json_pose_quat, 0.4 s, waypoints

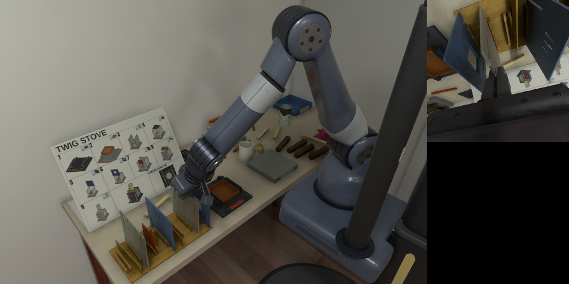R 362 364 127, 46 2 -89, 0 100 2, 3. Base. Camera -210 749 748, 63 -56 -54, -66 -75 -1
{"arm": {"position": [0.362, 0.364, 0.127], "rotation": [0.238, 0.001, 0.971, 0.012], "gripper": 0.003}, "base": [0.000, 0.000, 0.000]}

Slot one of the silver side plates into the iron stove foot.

{"arm": {"position": [0.365, 0.346, 0.239], "rotation": [0.238, 0.000, 0.971, 0.011], "gripper": 0.000}}
